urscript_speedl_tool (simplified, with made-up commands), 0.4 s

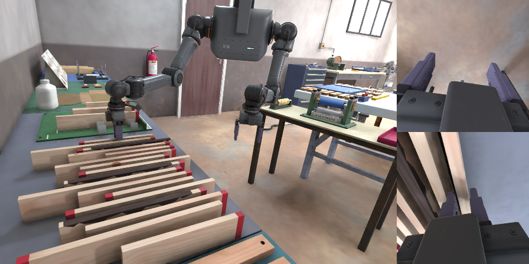R -320 406 947, 0 100 0, -47 0 88, 26. L 254 393 1000, 0 100 0, -100 0 7, 94. Base. Camera 489, 3 35 93, 100 -7 0

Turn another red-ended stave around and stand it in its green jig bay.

right: speedl(in_tool([-0.001, 0.000, 0.008, 0.00, 0.00, 0.00]), a=5)
right: rq_move(184)
left: speedl(in_tool([0.000, 0.000, 0.000, 0.00, 0.00, 0.00]), a=5)
left: rq_move(0)
set_base([0.000, 0.000, 0.000])
